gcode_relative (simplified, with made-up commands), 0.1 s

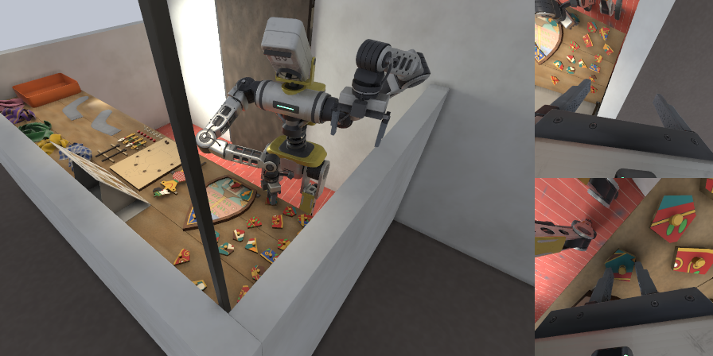R 255 13 30, 0 0 -100, 67 75 0, 38. L 377 339 539, 0 0 -100, 0 100 0, 110. Base. Camera 1062 454 960, -65 -37 -66, -49 87 -1

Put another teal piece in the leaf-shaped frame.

T1 G91 G1 X-0.1 Y0.2 Z-0.8
